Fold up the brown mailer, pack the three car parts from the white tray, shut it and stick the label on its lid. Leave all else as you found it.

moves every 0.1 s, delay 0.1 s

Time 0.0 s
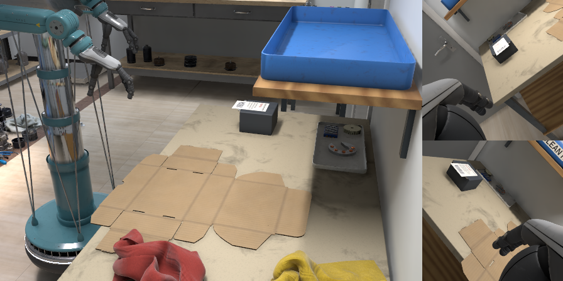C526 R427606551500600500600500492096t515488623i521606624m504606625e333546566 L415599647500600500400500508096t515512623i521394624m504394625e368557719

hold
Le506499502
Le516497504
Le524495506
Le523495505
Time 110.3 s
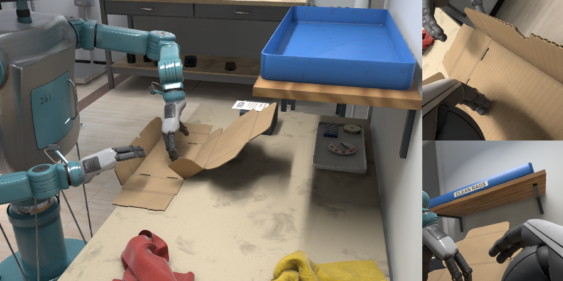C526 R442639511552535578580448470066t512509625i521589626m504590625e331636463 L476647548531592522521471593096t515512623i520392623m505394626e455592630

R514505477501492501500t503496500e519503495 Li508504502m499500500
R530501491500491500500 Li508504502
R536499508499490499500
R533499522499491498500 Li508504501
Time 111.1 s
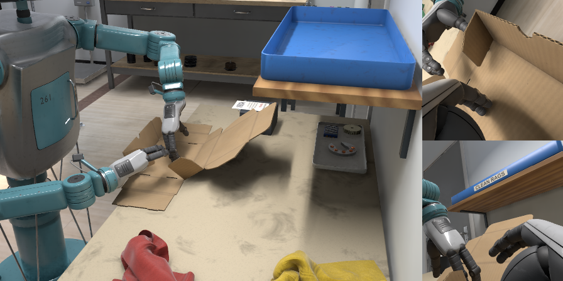C526 R457641518533535588583445491071t515504625i521589626m504590625e352641466 L476647548531593522521471593096t515512623i521393623m504394626e455592629

R493503516500502499500 Li508505502
R490500489501507499500
R487498470500510500500e472493493
R483497468500511500500t500498500e467490491 Li508506501
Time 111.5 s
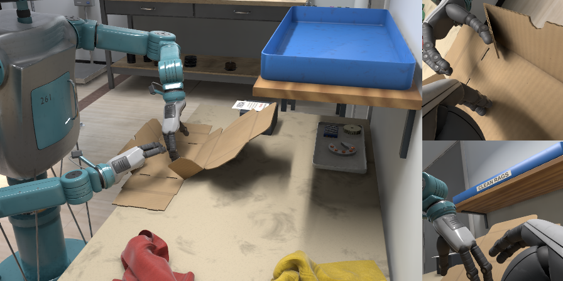C526 R454641520538534586582444486069t515506624i521589626m504590625e349643468 L476647548531593522521471593096t515512623i521393624m504394626e455592629

R476496477500511500500t500497500e462491497 Li508506502
R467495491500512500500
R469494507500512500500t500499501
R482495522500509500500
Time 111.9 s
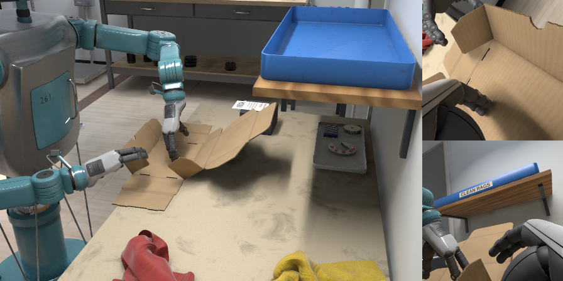C526 R443639512552535578578444472071t515503624i521589626m504590625e333639467 L476647548531593522521471593096t515512623i522393624m504394626e455592629

R499497524501506500500 Li507506501
R512497514502503499500t500501500
R519496503502501499500
R523496497502500499500 L498511505i506509503
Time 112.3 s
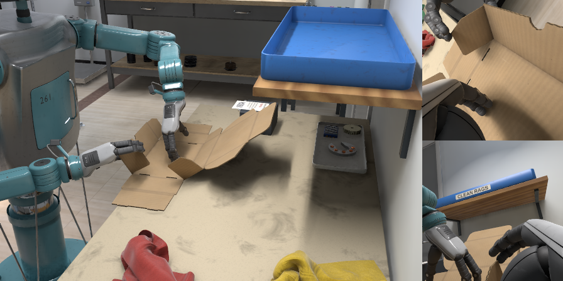C526 R444637520559533574575444465072t515503625i521589626m504590625e331637465 L476647548531593521521471593096t515512623i522394623m504394626e455592629

R517497495501500499500 Li506510503
R504498497 Li505512503
R493501489501498502500t499502500 Li505513503
R490504469503494507500 Li505515504
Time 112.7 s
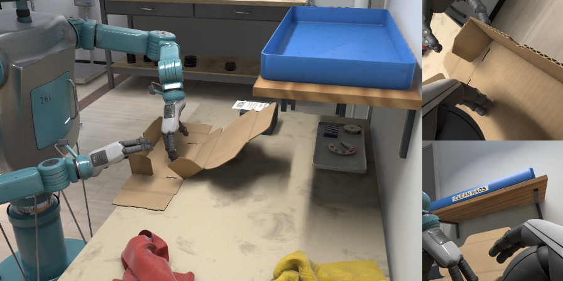C526 R448636518559531575575444464072t516503624i521589626m504590625e336638464 L476647548531593521521471593096t515512623i522395624m504394626e455592629

R492507453503491511500t499502500e490479479 Li504517504
R496508445501488511500 Li504516504
R499509443498486510500t500500499 Li504512502
R501510442496485508500t500499500
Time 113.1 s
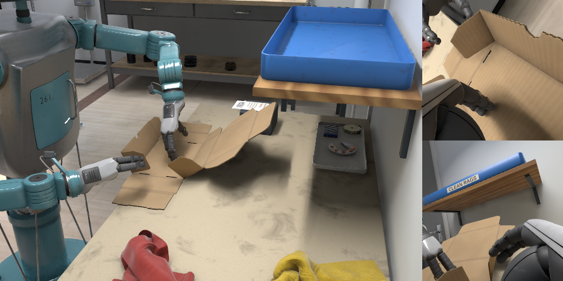C526 R444639498542537583587456475070t515504624i521589626m504590625e333631457 L475647548531593521522471593096t515512623i522400626m504394626e455592629

R501510447496486506500t500499500 Li503510502
R501508458497489505500 Li503512503
R500505472497493504500e516490489
R500503487e507493493 Li503510502
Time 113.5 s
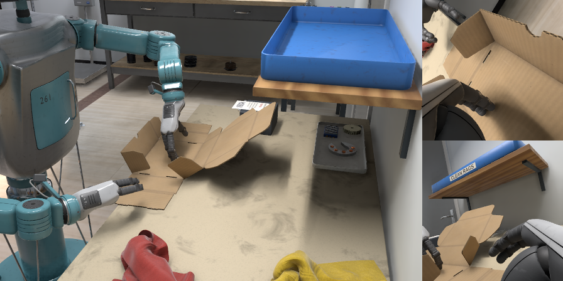C526 R444643478524544587593463493071t515503624i521589626m504590625e341627451 L475647548531593521522471593096t515512623i522400626m504394626e455592629

R501502497499499501500e502497497
R501501501 Li502509501
R501500501500500500500
hold
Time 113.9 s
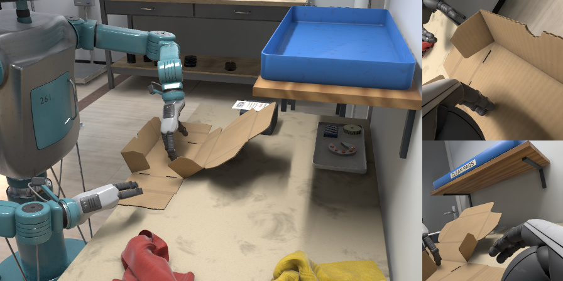C526 R444643476521545587593464496071t515503624i521589626m504590625e343625449 L475647548531593521522471593096t515512623i522400626m504394626e455592629

Li502510502
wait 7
Li502510502
hold
hold
hold
hold
L500500500t500491501i501510502m500503499
L498490495505497501500t500485502i500511501m500509500
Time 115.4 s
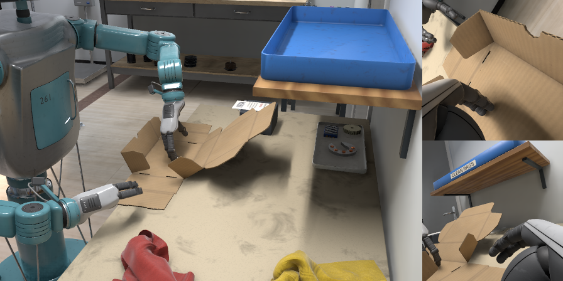C526 R444643476522545587593464495071t515503624i521589626m504590625e343625449 L475647548531593522522471593096t515512623i521400625m504394626e455592629

L495487491501486506500t500491501i500508499m500511500
L493489491496474511500t500493500i499498498m500512500
L492494494494468514500t500496500i500499499m500505500
L492497496493466515500m500504500
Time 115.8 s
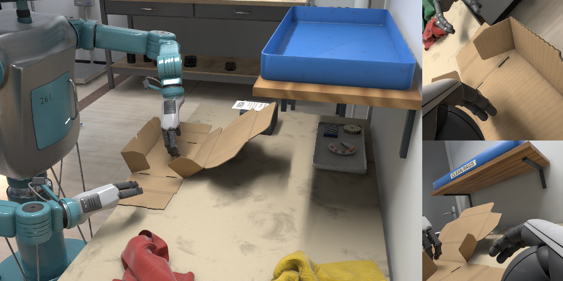C526 R444643476522545587593464495071t515503624i521589626m504590625e343625449 L472643545513596526501474597076t515499624i521409625m504407625e456590626

L491497496493466516500t500495500i500504500m500501500e499504509
L491497497492465516500t500499500i500501500m500502500
L492497497492465516500
L491498497492466516500
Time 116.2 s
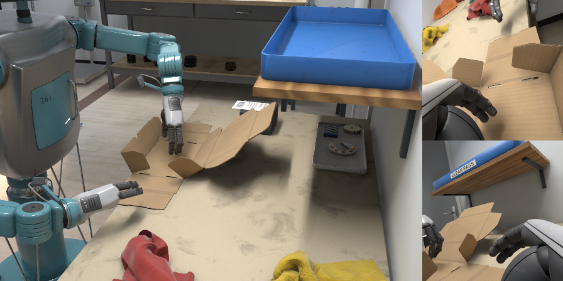C526 R444643476522545587593464495071t515503624i521589626m504590625e343625449 L467641543481597513459480589070t515495624i521411625m504409625e455593629

R500501500 L491499497492467516500
R500502500500500499500 L491500496491469516500
R500505500500499496500 L492502494488473517500
R500508500500499494500 L493504491485478517500
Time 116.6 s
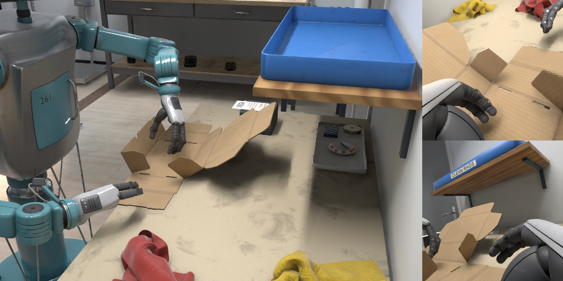C526 R444644476522545587593463496071t515503624i521589626m504590625e343625450 L462640540458590486427476565071t515496624i521410625m504410625e454598634

R499510501500498492500 L494507488481483517500e489525516
R499513501499498490500 L494510486477488516500e485529516
R499514500499498488500 L495512484474491515500e482534513
R499514501500498488500 L496513483474492514500
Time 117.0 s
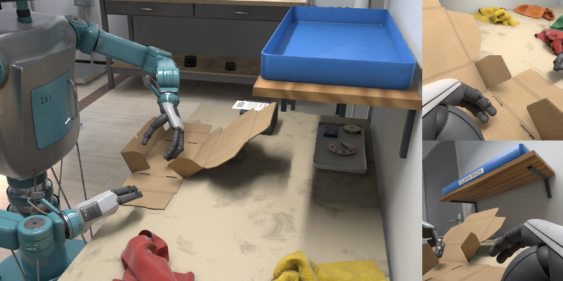C526 R444648477526542587587451498071t515503624i521589626m504590625e345631454 L459643533446568451420475554071t515496624i521410625m504410625e449608641

R501513506501499490500 L497513484478494512500
R504509512501501493500 L497512487484496508500
R507504519502503497500 L498512491491497504500
R509500523502504501500 L498511494
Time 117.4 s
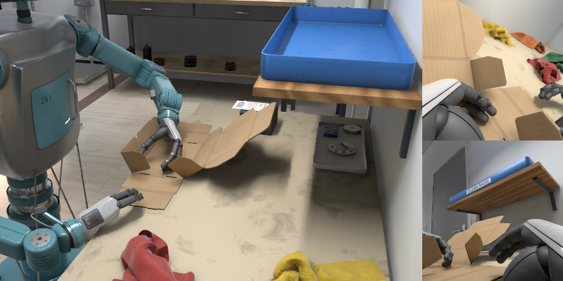C526 R445652480531537587580440497071t515503624i521589626m504590625e347637461 L458647526442543431419479555071t515496624i521410625m504410625e442621642

R509489517501501510500 L499508497
R511479509499498519500
R520480505498495520500e519470467
R531487506498493516500e537477478 L499505500502501501500m498497501
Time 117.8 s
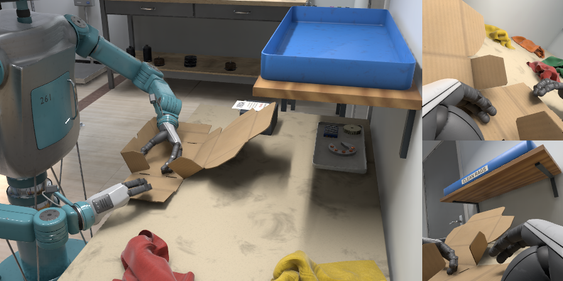C526 R449647486524542587589455497071t515503624i521589626m504590625e347635458 L458648525443541429418480554069t515496624i521410625m506412625e440624641

R540493507499492511500t501501500e552488493 Lm497497501
R545497508500492509500e559493504 Lm497496501
R546501510503494513500e560492510 L498505500
R544504512507496519500e558488514 Lm496495501
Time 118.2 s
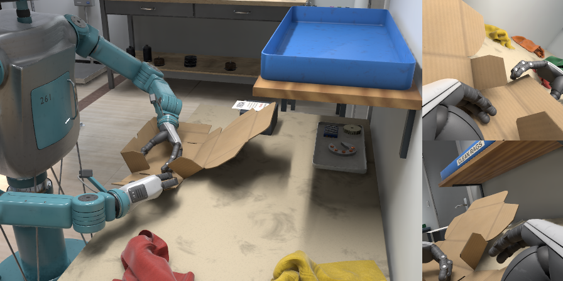C526 R465645490505545589595471509071t515504624i521589626m504590625e367628454 L458648525443541429418480554069t515496624i521410625m506413625e440624641

R542506514510499525500 Lm496494501
R539508515511501527500t501501501 L498505500
R530507520509500520500t501502501 Lm496493501
R520505526506499511500
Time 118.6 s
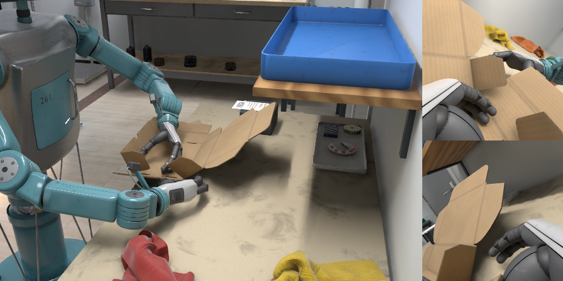C526 R481647497490531595599505509073t514502624i521589626m504590625e391623462 L458648525443541429418480554070t515496624i521410625m505413625e440624641

R512504529505498504500t503503501 Lm496492501
R507502529503496499500t503503500 Lm496492501
R495496521499494491500t504503500 Lm496492501
R482490511494492484500 Lm496491501
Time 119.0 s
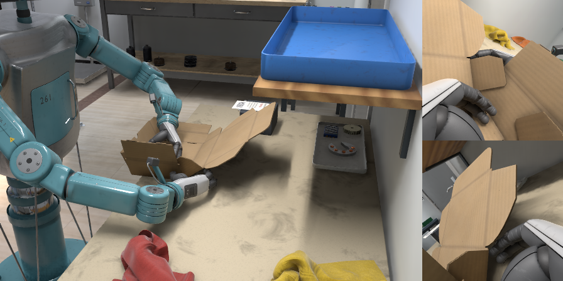C526 R485648508483525595598508515072t514503625i521589626m504590625e401621471 L458648525443541429418480554070t515496624i521410625m504412625e440624641

R473488505494494484500
R472488505497497488500i501499500 Lm496490501
R477491505500498496500t503500500e476506485
R484493505503499506500i501496500e486500489 Lm496490501
